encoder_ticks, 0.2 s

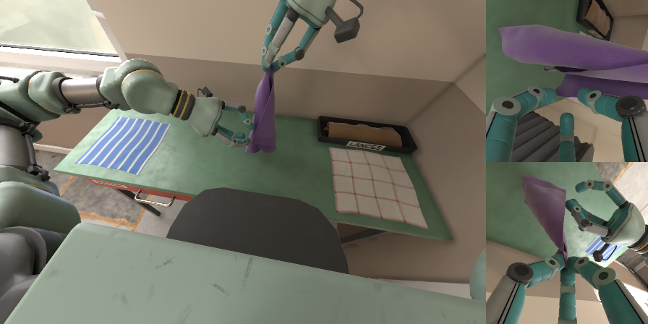R joints 124 22 -94 90 -76 89 122, 457 19 1079, 0 42 -91, -18 89 41, 0, tips 0 -10 148, 4 4 149, -6 4 148. L joints 91 58 -86 136 -101 45 22, 395 61 926, 19 -79 -59, 61 -37 70, 28, tips 0 22 147, 19 -11 147, -19 -11 146. Torso joints 220. Base. Head 10 56. Camera 95 13 1244, 55 10 -83, 17 -99 0
3461,2299,974,3075,1182,3065,3440,0,0,-10,148,4,4,149,-6,4,148,3080,2708,1072,3597,899,2564,2296,28,0,22,147,19,-11,147,-19,-11,146,220,0,0,2048,2161,2684

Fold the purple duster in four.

3461,2299,974,3075,1182,3065,3440,49,0,24,124,-34,-19,108,31,-18,111,3078,2706,1071,3597,894,2563,2299,28,0,22,147,19,-11,147,-19,-11,147,220,0,0,2048,2160,2684
